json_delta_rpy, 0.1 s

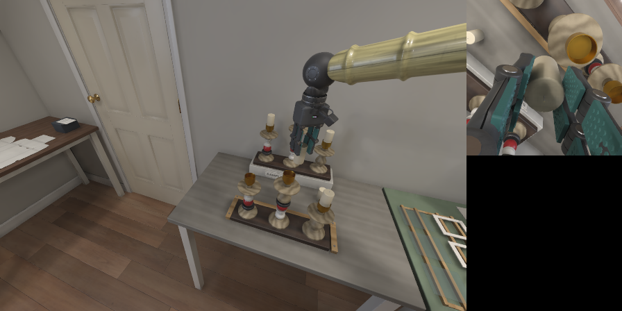R 697 -79 361, 1 0 -100, -40 92 -1, 31. Base. Camera 136 20 695, 79 19 -58, 23 -97 0

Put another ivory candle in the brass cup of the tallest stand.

{"arm": {"position": {"x": -11.5, "y": 6.4, "z": -2.2}, "grip": 0.19}}
